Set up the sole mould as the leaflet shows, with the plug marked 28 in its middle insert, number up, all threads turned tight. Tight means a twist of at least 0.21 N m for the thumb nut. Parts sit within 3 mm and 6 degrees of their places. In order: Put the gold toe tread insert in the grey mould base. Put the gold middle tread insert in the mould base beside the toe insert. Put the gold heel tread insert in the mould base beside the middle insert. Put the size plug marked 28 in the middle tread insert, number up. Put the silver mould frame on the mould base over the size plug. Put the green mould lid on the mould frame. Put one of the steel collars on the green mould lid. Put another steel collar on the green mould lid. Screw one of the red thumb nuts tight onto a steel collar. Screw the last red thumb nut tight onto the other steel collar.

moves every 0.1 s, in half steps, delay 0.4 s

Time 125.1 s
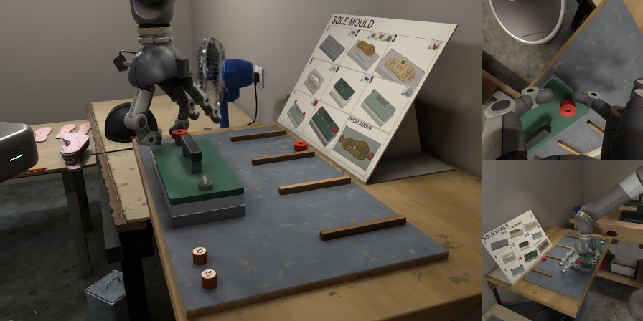C521 R464564446501600501554499584030t500473658i530625657m500526660r470625657e384440429

R543500554m500495498
R505502554m500498499
R458500523t500501500m500499500
R439500534m500501500
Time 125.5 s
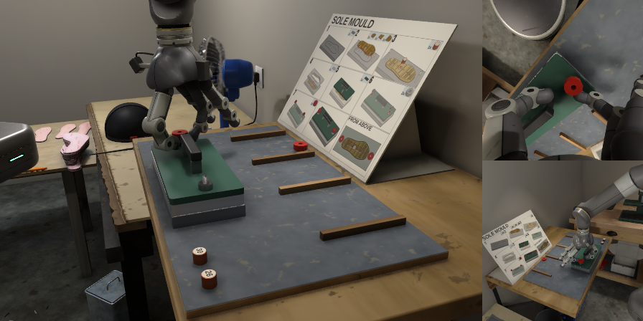C521 R475564442500600501554500584031t500472658i530625657m500527661r470625657e393442427

R450500555t500503499m500501500
R457502512t500505498
R457500451t500505498
R495498446t500502499
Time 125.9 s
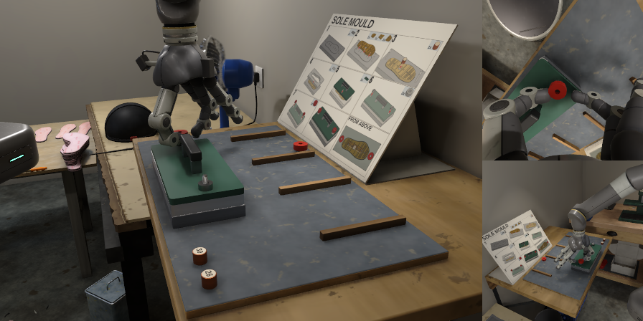C521 R470565450500600500554500584033t500468659i530625657m500525660r470625657e391441429

R544500476
R559504470t500499500
R547502449m500497500
R542500493
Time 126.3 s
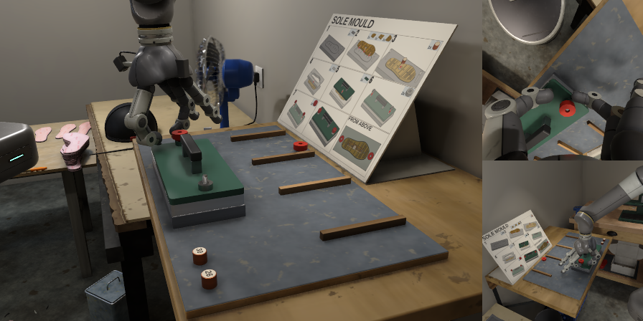C521 R464564447501600501554499584030t500473658i530625657m500526660r470625657e384440429

R542500552m500495499
R505502554m500499500
R458500523
R440500533t500501500
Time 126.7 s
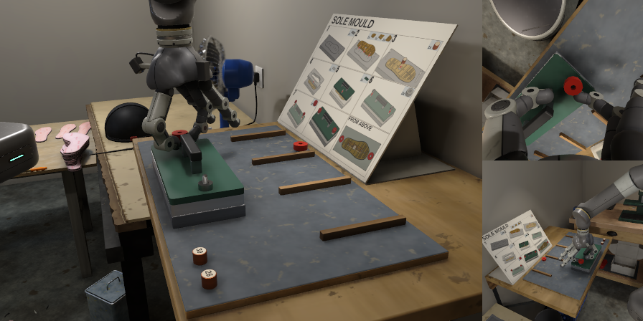C521 R475565442500600501554500584031t500472658i530625657m500526660r470625657e393442427

R450500555t500503500
R456502511t500505499
R457500451t500506499
R495498446t500502499
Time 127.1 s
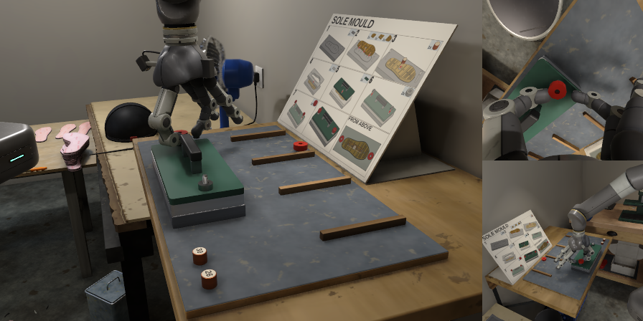C521 R471565450500600500554500584034t500468659i530625657m500525660r470625657e391441429

R542500481
R545504498
hold
R502498495m500499499
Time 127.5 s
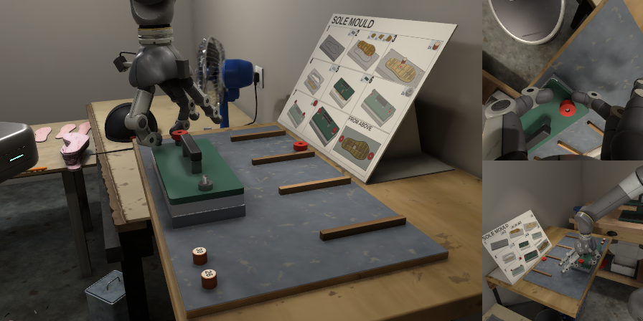C521 R464565446501600501554499584029t500473658i530625657m500525660r470625657e385440429

hold
R502502495m500496498
R510500469
R525498454
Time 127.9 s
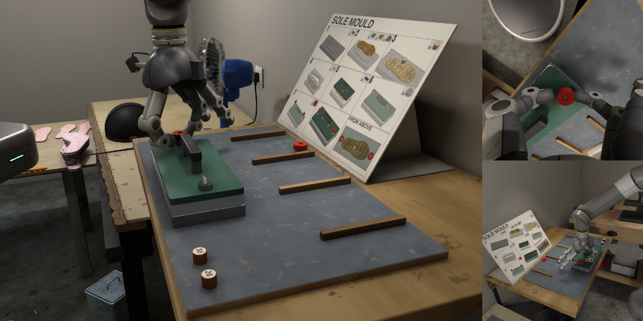C521 R470565446500600500554500584032t500473658i530625657m500528661r470625657e389441428

R543500495m500492497
R544502551m500493498
R504500553m500499500
R459500525m500501501
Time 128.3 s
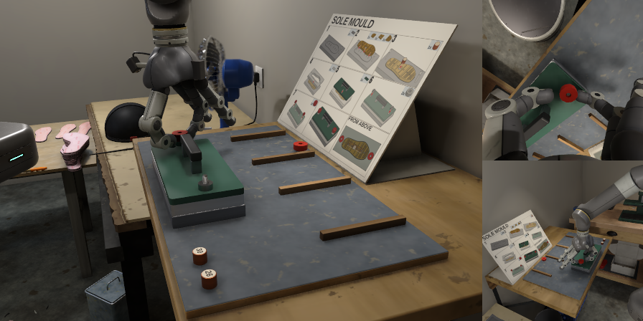C521 R472565442500600500554500584033t500473657i530625657m500529661r470625657e391441427

R440500535t500501500m500502501
R448500556
R453500514t500504499
R455500452t500505498
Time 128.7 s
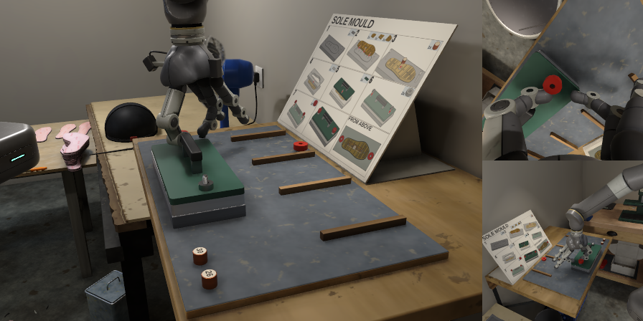C521 R474565448500600500554500584030t500470658i530625657m500524659r470625657e393442428

R497498445t500502499
R541500480
R546504500
Rm500503501
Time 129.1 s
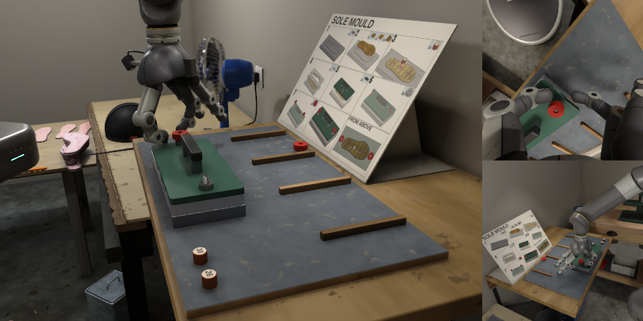C521 R463565449501600500554500584030t500472658i530625657m500525660r470625657e384439430

R507500492m500501500
hold
R503500494m500497499
R512500468
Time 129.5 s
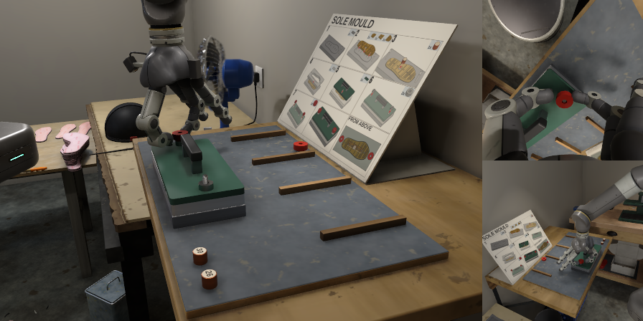C521 R470565447500600500554500584031t500473657i530625657m500527660r470625657e389441429

R525500454m500496499
R541500496m500493499
R544500551m500492498
R504500553t500500501m500498500
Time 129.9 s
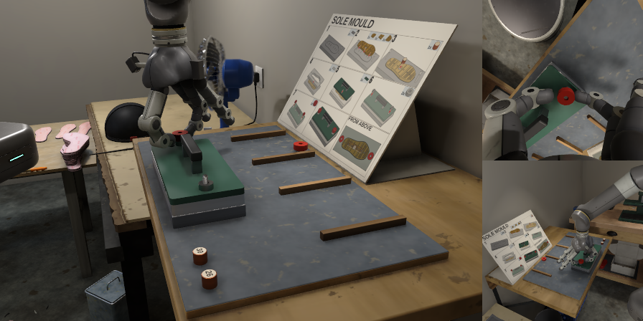C521 R471565444500600500554500584035t500473657i530625657m500531661r470625657e390441428

R457500526m500501500
R440500533
R442502557
R451500518t500504498
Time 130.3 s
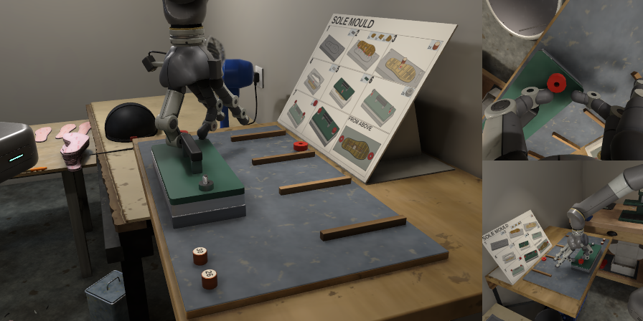C521 R477565448500600499554500584029t500472658i530625657m500524660r470625657e395443428

R456500453t500505498
R495498446t500502499
R541500480
R546502500
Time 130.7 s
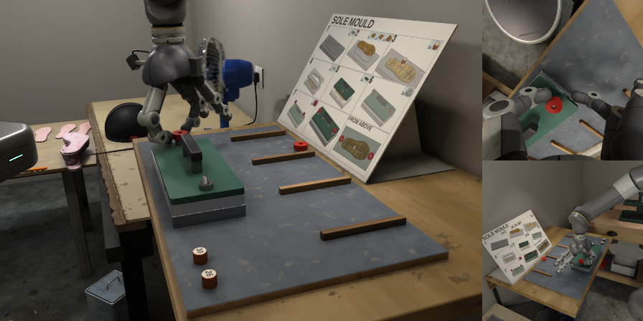C521 R466565453500600500554500584031t500471659i530625657m500525660r470625657e387440430

hold
R502500495
R499500498m500497499
R503502501t500503500m500498499
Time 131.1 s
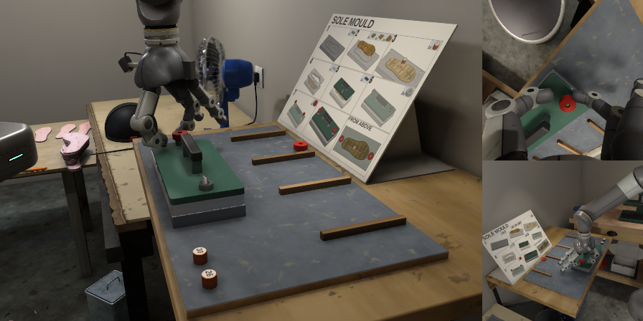C521 R469565447500600500554500584031t500473658i530625657m500527660r470625657e389441429

R503500505t500504500m500499499
R506498511
Rt500503500
Rt500500499m500496499
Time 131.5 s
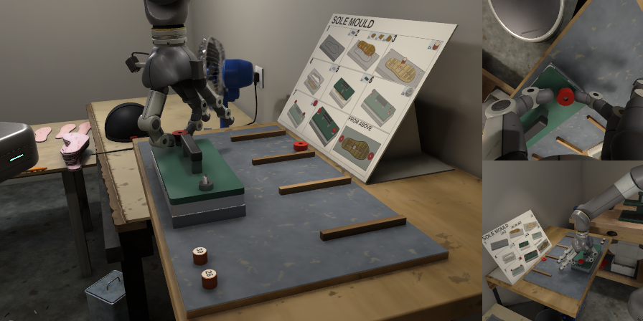C521 R470565446500600500554500584032t500473658i530625657m500528661r470625657e389441428

R502500504500508500500t500507496i500496503m500485494r500496503
R502500504500516500500t500515491i500493506m500473486r500493506
R502500504500526500500t500522487i500493506m500467479r500493506
R501498502500534500500i500492506m500470480r500492506
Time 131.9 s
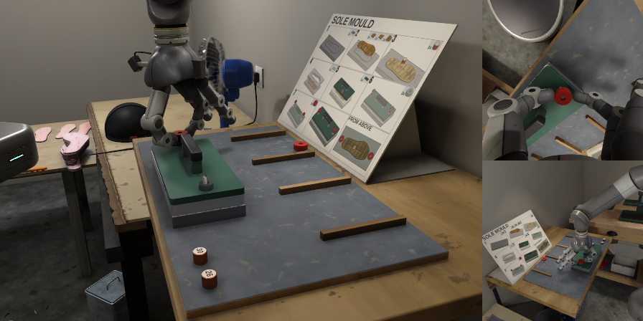C521 R470565447500600500554500584029t500475658i530625657m500527660r470625657e390441429

R501498502500536500500t500523487i500492506m500468480r500492506
R501498502500538500500i500492506r500492506
R501498502500538500500i500492505r500492505
R500498504500538500500i500492505r500492505
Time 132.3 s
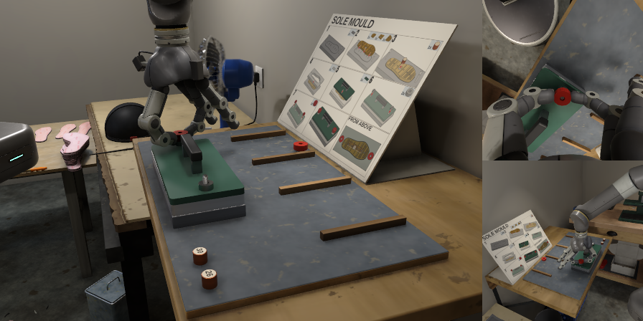C521 R471565447500600500569500573023t500476657i530617663m500522658r470617663e390441429

R500498504500538500500i500492505r500492505
R501498502500538500500i500492505m500470481r500492505
R501498502499538498500
R501498502499536498500
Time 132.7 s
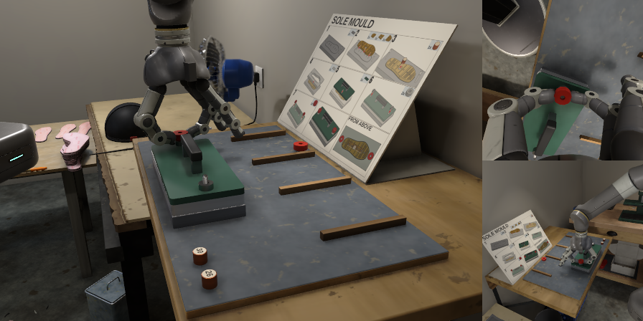C521 R471565447500600500586500551020t500477657i530607670m500521658r470607670e391441430

R501498502500528500500
R501498502500520500500
R501498502500516500500
R501498502500514500500
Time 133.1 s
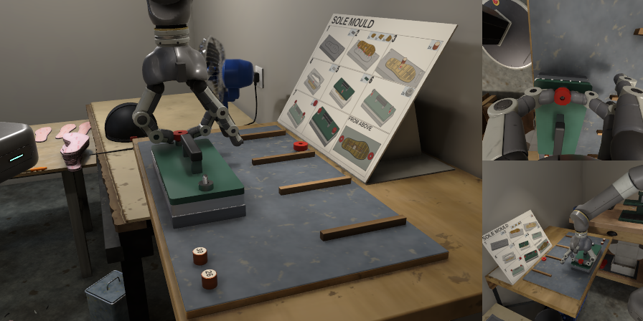C521 R471565447500600500596500527020t500477657i530600675m500521658r470600675e390441430

R501498502500514500500
R501498502500514500500
R501498502500516500500
R501498502500516500500
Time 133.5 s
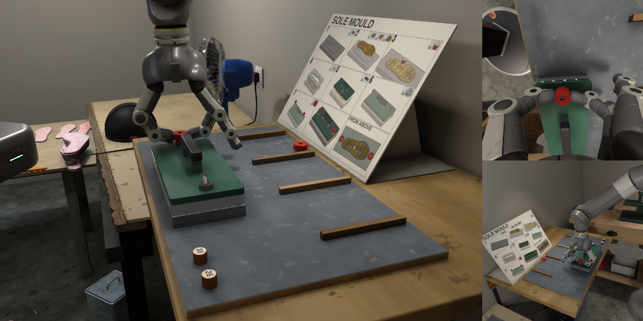C521 R471565447500600500599500516020t500477657i530600675m500521658r470600675e390441430

R501498502500516500500
R503498501500516500500
R502498499500516500500
R502498499500516500500
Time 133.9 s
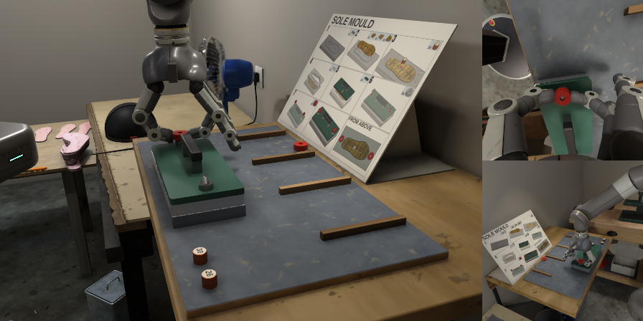C521 R471565448500600500600500507020t500477657i530600675m500521658r470600675e390441431

R502498499500526500500
R502498499500532500500
R501498502500524500500
hold
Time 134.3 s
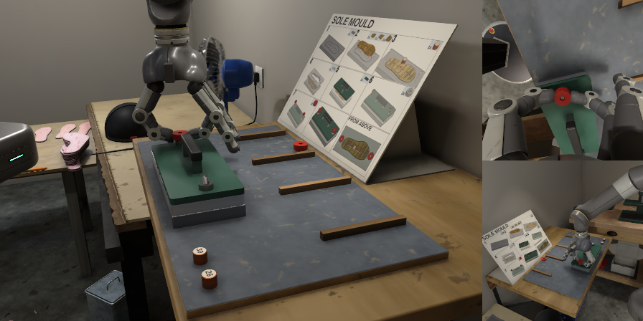C521 R471565447500600500600500497020t500477657i530600675m500521658r470600675e390441431

hold
R500500500500500500500
hold
hold
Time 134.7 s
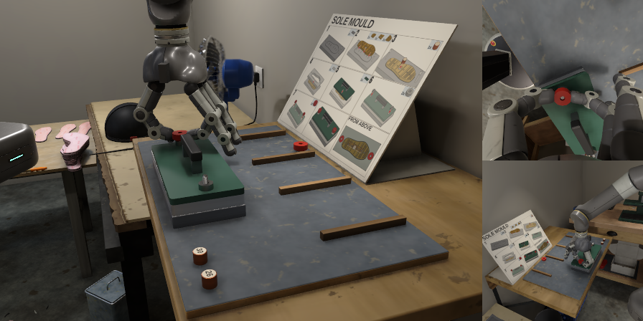C521 R471565448500600500599500483021t500477657i530600675m500521658r470600675e390441431

hold
hold
Rt500516491m500477488
Rt500505498m500492498
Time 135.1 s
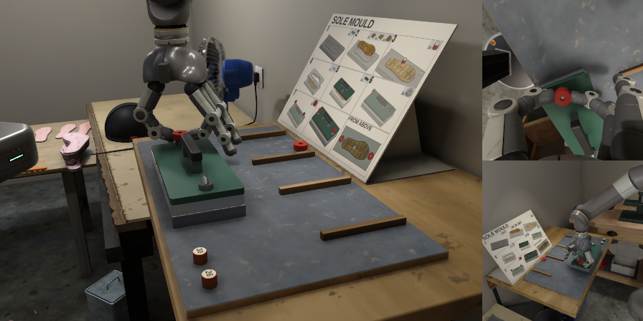C521 R471565448500600500599500484021t500477657i530600675m500521658r470600675e390441431

Rt500499500m500500501
Rt500498500m500501500
Rt500497499m500502499
Rt500496500i500502499m500503499r500502499
Rt500495500i500513492m500505500r500513492
Ri500519488m500506501r500519488
Ri500518487m500503502r500518487
Ri500512491r500512491
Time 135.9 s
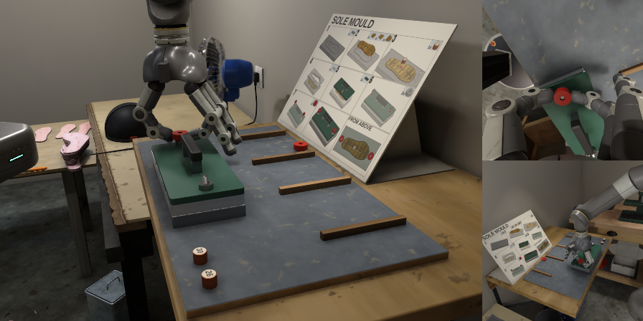C521 R471565448500600500599500483027t500474657i530600675m500524658r470600675e390441431

Ri500508493r500508493
Ri500505495r500505495
Ri500503497r500503497
hold
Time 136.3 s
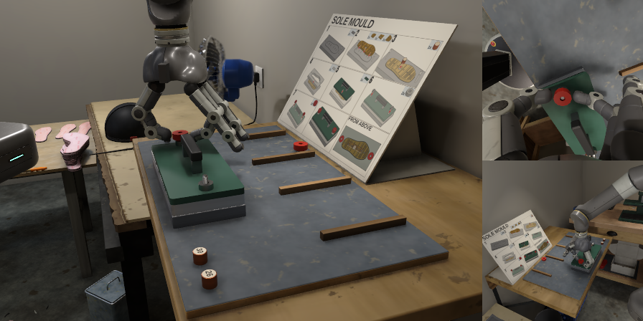C521 R471565448500600500599500483036t500470657i530617663m500529660r470617663e390441431

Ri500502499
R500496500
R503482501
R511466503500506500500
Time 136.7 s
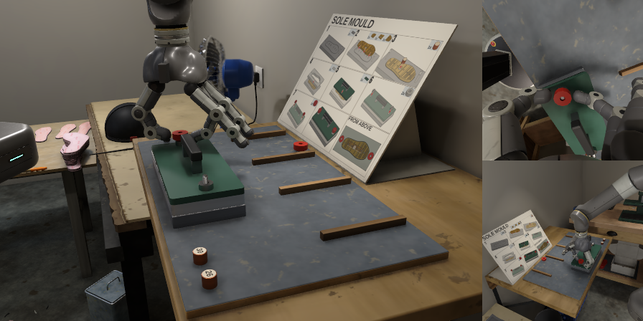C521 R471565448500600500599500483036t500469657i530624657m500528660r470624657e390441431

R530460509500528500500
R549460514500548500500
R558472518500560500500
R561482519500566500500
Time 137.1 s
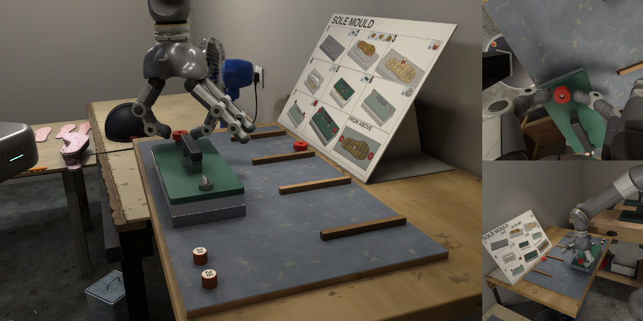C521 R472561448500600500598500481036t500469657i530625657m500528660r470624657e389441431

R561488519500570500500
R563492520500570500500
R563496520500568500500
R561498519499568498500
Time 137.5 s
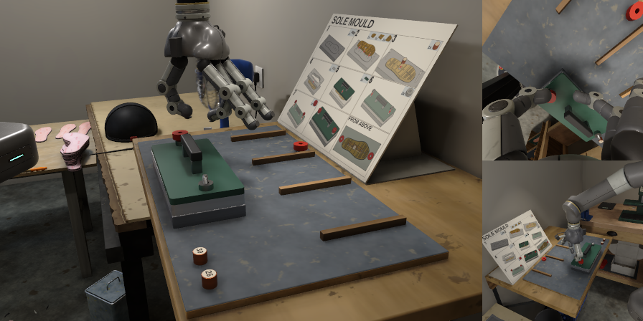C521 R483555451500600500581500441036t500469657i530625657m500528660r470624657e396443433

R561500519499568498500
R562500518501568497500
R562504518501568497500
R561506519500570500500
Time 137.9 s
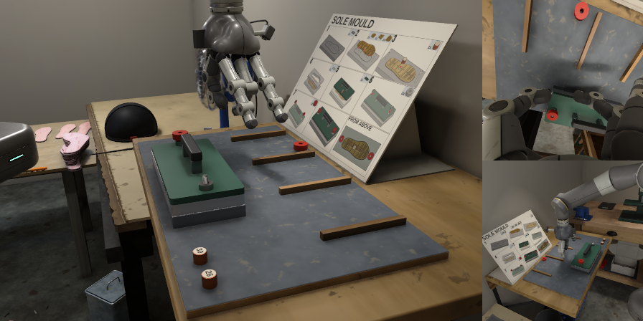C521 R497553456499600500540500408036t500469657i530625657m500528660r470624657e407449437

R561508519500570500500
R562512518501568497500
R560518517501568497500
R555526518499566498500
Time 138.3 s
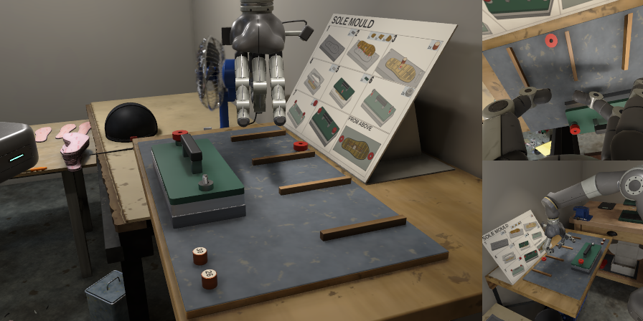C521 R511554460499600500487500401036t500469657i530625657m500528660r470624657e419457442

R550542516499556498500
R539550513501542497500
R521542505501522497500
R507528501
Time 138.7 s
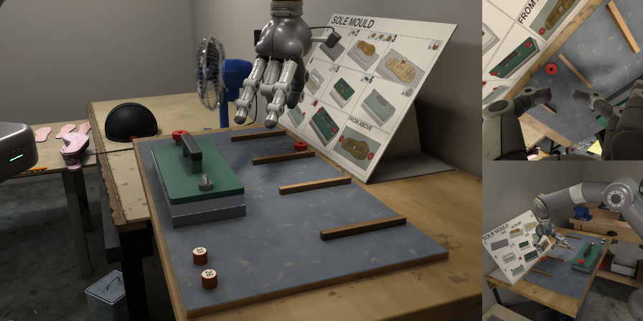C521 R524558464499600500439499421036t500469657i530625657m500528660r470624657e429467449

R500514500
R499504498500500500500
hold
hold
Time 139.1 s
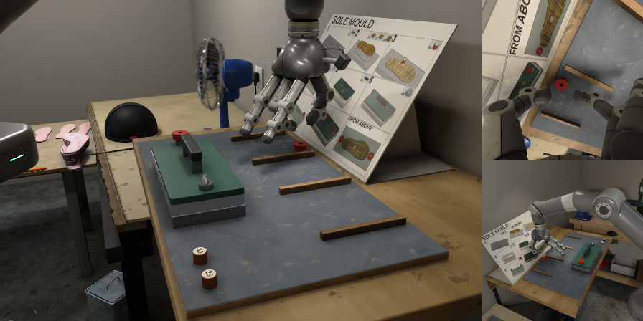C521 R530567466500600500424500435036t500469657i530625657m500528660r470624657e435474451

R499510503500498500500
R498520505
R498528505500498500500
R497528504502498499500
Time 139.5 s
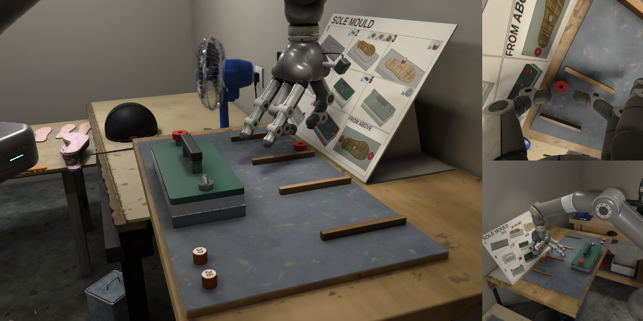C521 R530568466500600500424500435036t500469657i530625657m500528660r470624657e435474451

R498524501
R499518498
R500512500
R500506500
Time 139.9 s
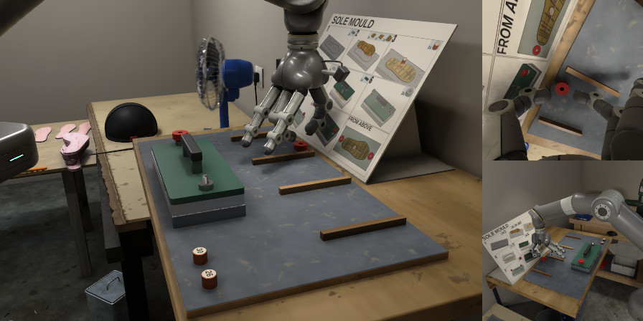C521 R529573467500600500425500433036t500469657i530625657m500528660r470624657e436476452

R500502500
hold
hold
Rt500505501m500495500
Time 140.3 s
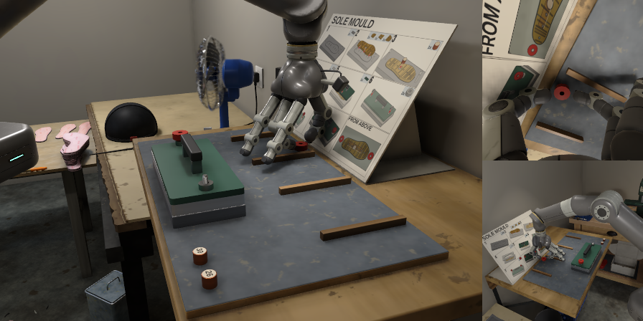C521 R529576467500600500425500433036t500469657i530625657m500528660r470624657e436476452

hold
Rt500505500m500495500
Rt500504500m500495500
Rm500495500
Rt500503500m500495500
Rt500503500m500495500
